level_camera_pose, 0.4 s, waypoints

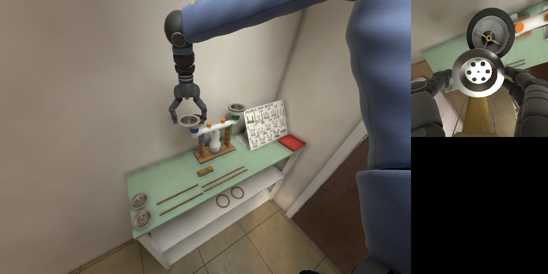R -79 345 577, 0 100 0, 99 0 10, 106, tips 0 -67 176, 15 61 178, -15 61 178. Base. Head -8 38. Camera 717, 0 62 79, 100 0 0
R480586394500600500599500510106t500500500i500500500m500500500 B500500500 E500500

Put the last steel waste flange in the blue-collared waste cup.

R486588401500600501599500514091t500509501i500493500m500493500 E501500
